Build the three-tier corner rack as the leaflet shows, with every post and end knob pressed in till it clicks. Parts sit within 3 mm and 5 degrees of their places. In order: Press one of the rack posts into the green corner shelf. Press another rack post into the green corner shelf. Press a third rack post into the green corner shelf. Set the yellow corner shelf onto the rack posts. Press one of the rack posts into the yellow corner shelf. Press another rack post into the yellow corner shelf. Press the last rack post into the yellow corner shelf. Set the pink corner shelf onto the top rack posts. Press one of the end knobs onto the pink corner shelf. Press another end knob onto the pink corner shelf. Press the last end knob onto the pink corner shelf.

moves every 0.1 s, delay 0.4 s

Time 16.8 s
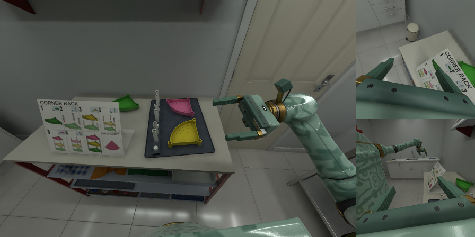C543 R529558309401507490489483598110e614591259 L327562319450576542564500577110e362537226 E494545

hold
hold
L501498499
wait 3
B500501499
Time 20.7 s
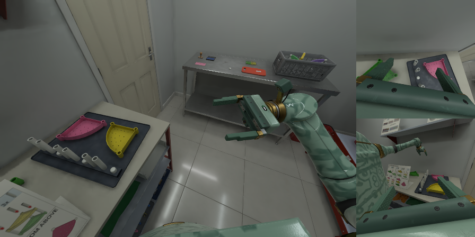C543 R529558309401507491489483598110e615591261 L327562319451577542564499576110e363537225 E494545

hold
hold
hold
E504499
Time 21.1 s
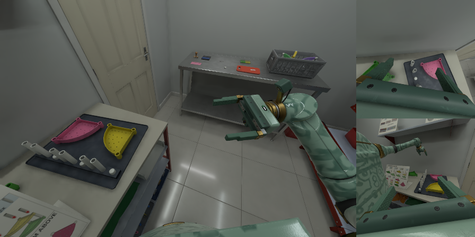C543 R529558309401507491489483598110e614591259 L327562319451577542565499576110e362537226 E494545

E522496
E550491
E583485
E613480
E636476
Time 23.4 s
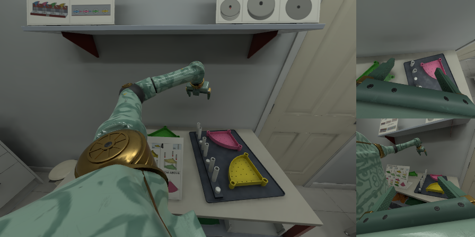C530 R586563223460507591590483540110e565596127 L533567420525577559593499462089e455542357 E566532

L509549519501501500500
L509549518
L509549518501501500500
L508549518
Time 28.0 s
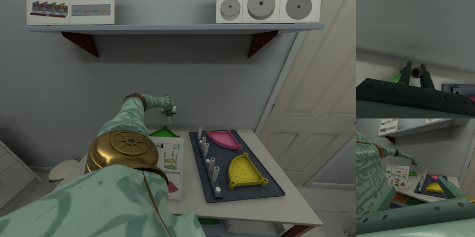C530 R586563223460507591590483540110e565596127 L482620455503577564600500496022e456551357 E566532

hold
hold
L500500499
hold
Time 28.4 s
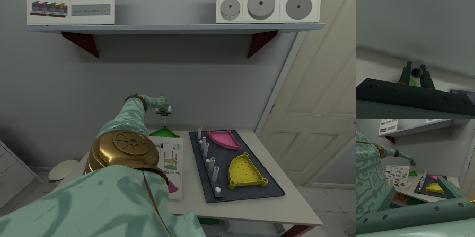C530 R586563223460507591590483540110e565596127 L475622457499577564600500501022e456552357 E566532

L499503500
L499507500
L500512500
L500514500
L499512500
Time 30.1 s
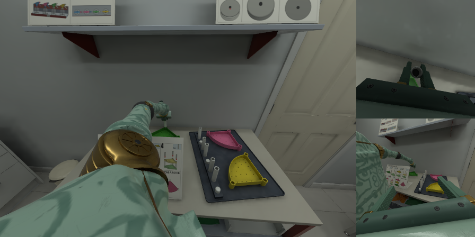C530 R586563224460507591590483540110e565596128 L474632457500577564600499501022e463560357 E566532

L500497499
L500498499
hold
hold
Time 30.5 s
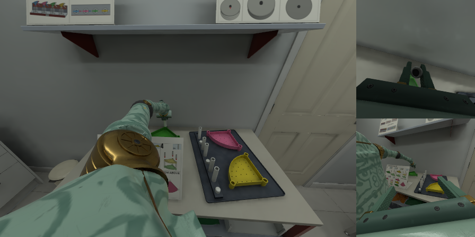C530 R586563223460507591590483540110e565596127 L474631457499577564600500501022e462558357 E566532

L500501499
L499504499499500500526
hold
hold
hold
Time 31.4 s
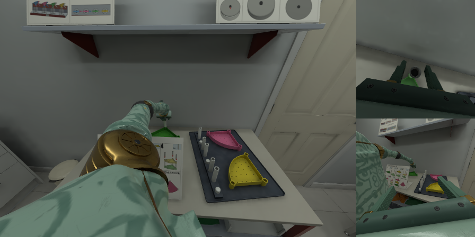C530 R586563223460507591590483540110e565596127 L474631457500577564600500501048e462559357 E566532

L512464493499503500500
L527469486496505500500
L541478481495507501500
L549484478494509501500
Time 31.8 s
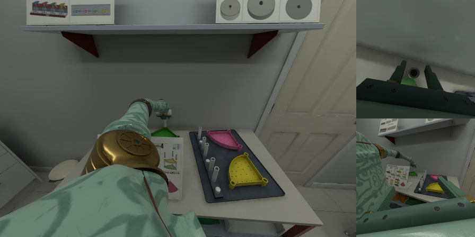C530 R586563223460507591590483540110e565596127 L475626457500577564600500501048e458554357 E566532

L552487477494509501500
L553492476494510501500
L553497475494510501500
L553503475494510501500
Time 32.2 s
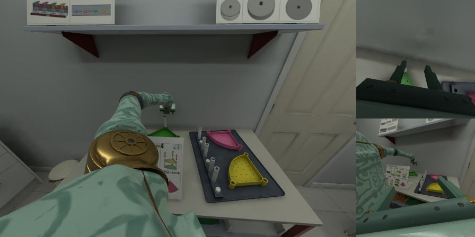C530 R586563223460507591590483540110e565596127 L486614452503580560600501494048e453549356 E566532

L552509476493509501500
L551514476494509501500e528505504
L550517476494509501500
L547517478495509501500
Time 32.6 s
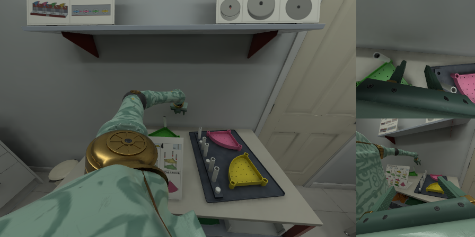C530 R586563223460507591590483540110e565596127 L508610441510584553598502479048e457549357 E566532

L541518480495508501500
L528518486496506501500
L514516492
L504509497
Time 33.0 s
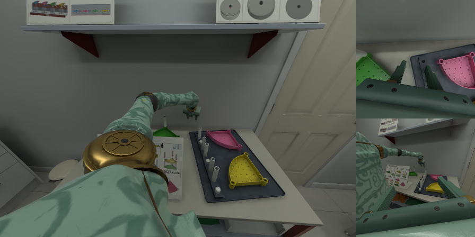C530 R586563223460507591590483540110e565596127 L530615431515589543594501465048e469551359 E566532

L500502499
hold
hold
L500500500
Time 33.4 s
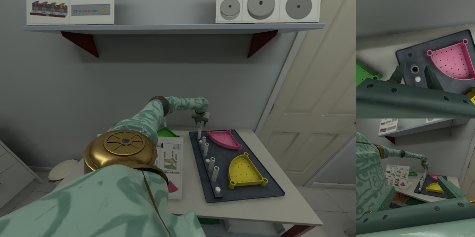C530 R586563223460507591590483540110e565596127 L542623425517591537591500457048e479555359 E566532

Le501495500
Le503491501
Le503490501
Le502490500
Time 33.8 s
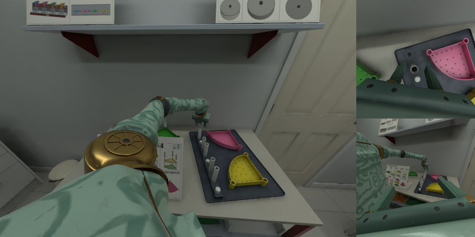C530 R586563223460507591590483540110e565596127 L543624424517591537591500458048e479556359 E566532

L500499500e503490500
Le504490500
hold
Le502495500
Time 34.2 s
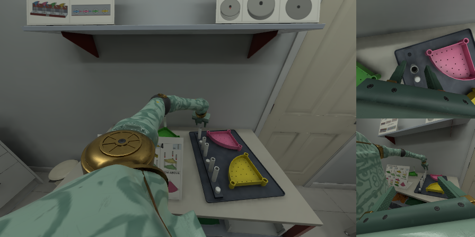C530 R586563223460507591590483540110e565596127 L543624424517591537591500458048e481552359 E566532

L499499500500501500500
L500499500
hold
hold
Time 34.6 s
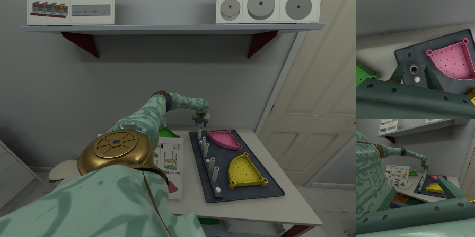C530 R586563223460507591590483540110e565596127 L543624424517591537591500458048e482549359 E566532

L500506500
L500514499
L500523499
L500528500
L499526500
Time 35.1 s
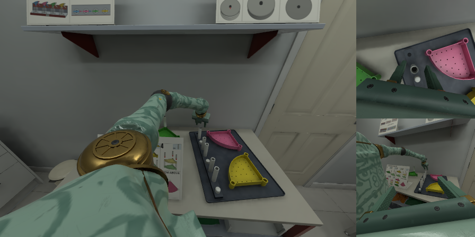C530 R586563223460507591590483540110e565596127 L543624424517591537590500457048e482548359 E566532

L500518500
L500508500
L499502499
hold
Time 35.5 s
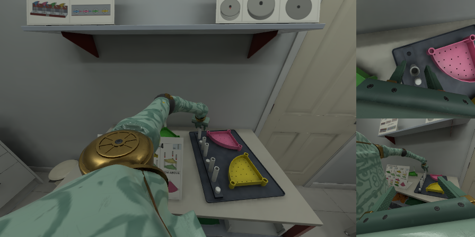C530 R586563223460507591590483540110e565596127 L543633424517592536590500457048e486553358 E566532

L499499500500500500460
L500499500500500500460
L500500500500500500460
L500500500500500500477
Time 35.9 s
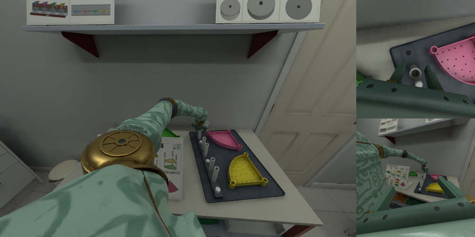C530 R586563223460507591590483540110e565596127 L543639424517591537590500457048e487556358 E566532

hold
hold
L500496500
L499488500
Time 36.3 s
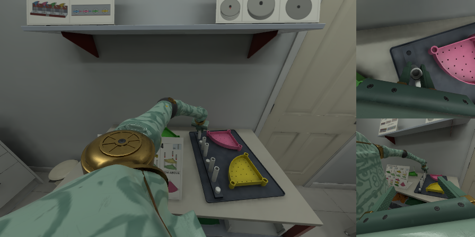C530 R586563223460507591590483540110e565596127 L543638424518591536590500457022e487556358 E566532

L494480499500499500500
L485473498500497500500
L471474498500495500500
L457482498500492500500e457485501
L448489497500490499500e454488499
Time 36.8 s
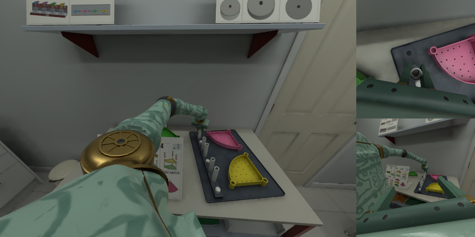C530 R586563223460507591590483540110e565596127 L543635424517591537590500457022e486555358 E566532

L446491496499490500500e452494494
L447492496499491500500
L449492497499491500500
L460496498500492500500
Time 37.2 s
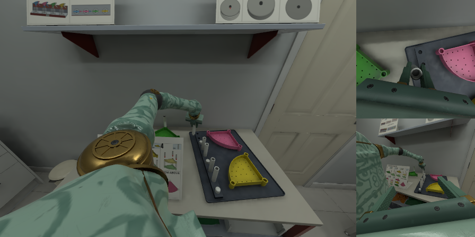C530 R586563223460507591590483540110e565596127 L529626424514591539594500466022e472548359 E566532

L476504499500495501500
L489507499
L496504500
hold
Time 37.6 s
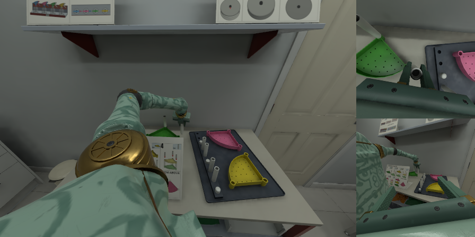C530 R586563223460507591590483540110e565596127 L505622422509591540598499480022e450547355 E566532

L499500500
hold
L500503500
L500508500
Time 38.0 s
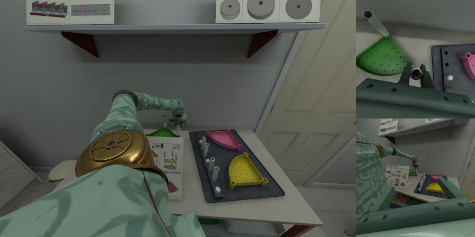C530 R586563223460507591590483540110e565596127 L502624422507591540598500481022e448547355 E566532

L500511501
L500511500
L500510500
L500508500
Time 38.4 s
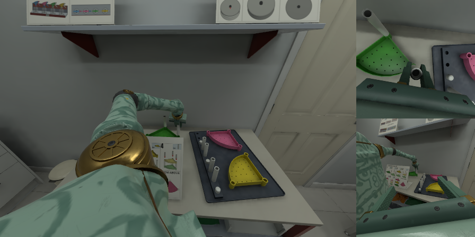C530 R586563223460507591590483540110e565596127 L502626422507591540598500481022e449547355 E566532

L500508499
L500507499
L499506500
hold
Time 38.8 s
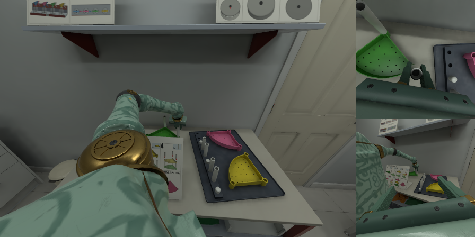C530 R586563223460507591590483540110e565596127 L502630423507591540598500482022e451548356 E566532

L500504500
L500501500
L500498500
L499496500
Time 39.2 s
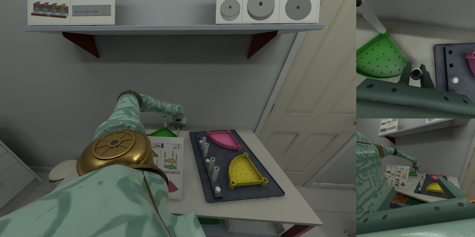C530 R586563224460507591590483540110e565596128 L503632423508591541598500482022e452548357 E566532

L500494500
L500496499
hold
hold
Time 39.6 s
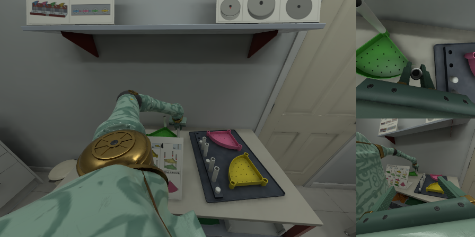C530 R586563223460507591590483540110e565596127 L502631422508591540598500482022e452548355 E566532

hold
L499501500
L500503500500500501526
L500502500
hold
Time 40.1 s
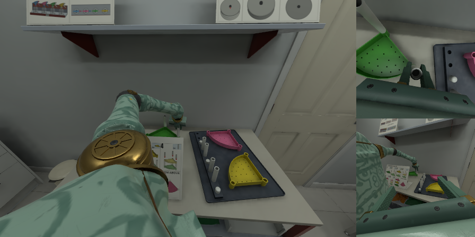C530 R586563223460507591590483540110e565596127 L502630422508591540598500481022e451548355 E566532

L499500500501500500500
L499499500
L499493499
L501485499
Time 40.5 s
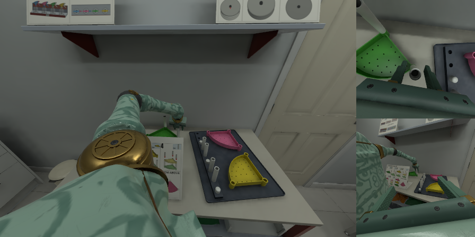C530 R586563223460507591590483540110e565596127 L503631423508592540598500481048e452548356 E566532

L503474498
L506467496499501500500
L517467490499504500500
L529472483498507501500
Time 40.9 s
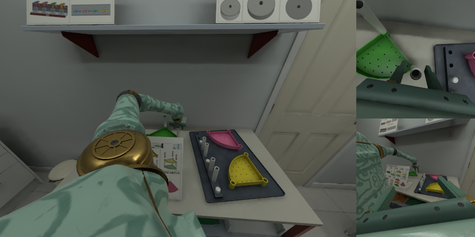C530 R586563223460507591590483540110e565596127 L502630422507591540598500481048e451548355 E566532

L538477477498508501500
L541484475498509501500
L543493474498510500500
L543502474498510500500
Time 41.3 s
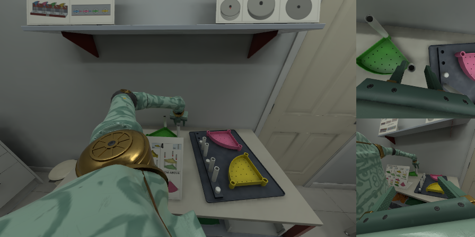C530 R586563223460507591590483540110e565596127 L508616419509591539597500477048e448546354 E566532

L542511475498510501500e526497507
L539519476498510501500e530495507
L536521478498509500500e530498505
L530520481498507500500
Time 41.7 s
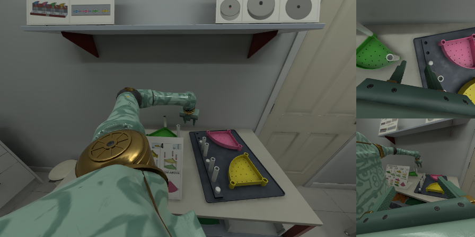C530 R586563223460507591590483540110e565596127 L523611410513593536594500465048e453545356 E566532

L519519487499505500500
L508515494
L502508498
hold
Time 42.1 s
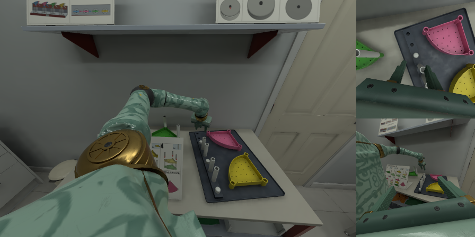C530 R586563223460507591590483540110e565596127 L540618399516594531588500453048e465544359 E566532

hold
hold
L499506500
L499514500
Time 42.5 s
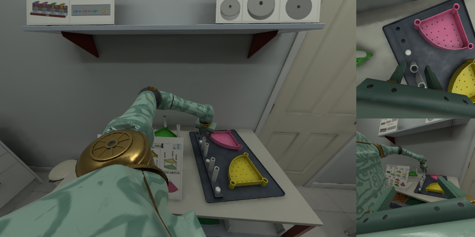C530 R586563223460507591590483540110e565596127 L545624396517594529586500449048e471546359 E566532

L499523499500501500500
L499528499
L499524500
L499517500
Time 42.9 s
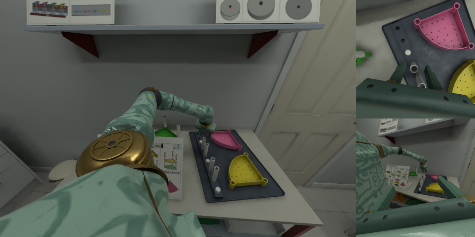C530 R586563223460507591590483540110e565596127 L545627396518594529586500449048e472547359 E566532

L499509499
hold
hold
L499499500500500500460
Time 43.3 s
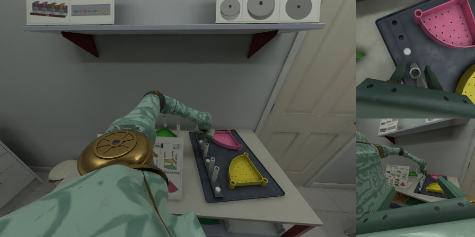C530 R586563223460507591590483540110e565596127 L545637396518594529586500448048e475549359 E566532

L500499500500500500460
L500500500500500500460
L500500500500500500490
L499499500500500500490
